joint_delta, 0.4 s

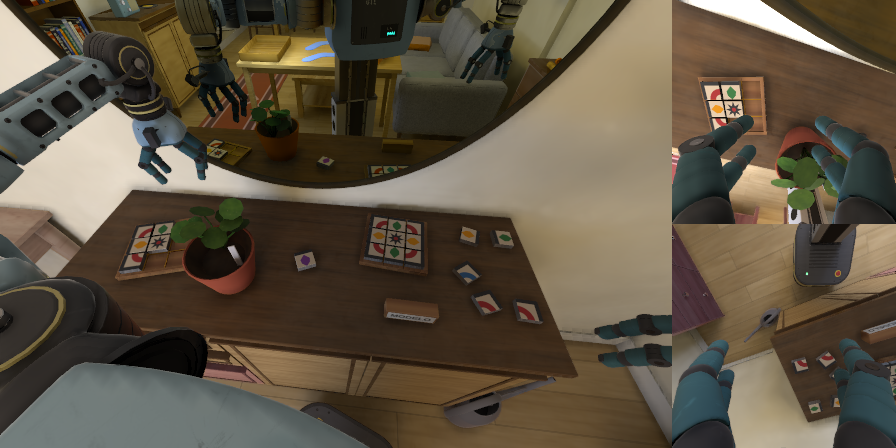R joints -12 113 19 127 -68 81 132, 365 -303 231, 0 0 -100, 0 100 0, 112, tips 19 -66 131, 19 66 131, -19 66 131, -19 -66 131. L joints 81 93 -71 93 -89 100 -54, 386 543 219, 0 1 -100, 59 -81 0, 63, tips 19 40 131, 19 -39 131, -19 -40 131, -19 40 131. Torso joints 802. Base. Head 26 50. Camera 122 35 588, 58 29 -77, 44 -90 0

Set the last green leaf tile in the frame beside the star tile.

R501499499501500500500500 L537405573647554605750501t500500500i500500500m500500500r500500500 B500500500
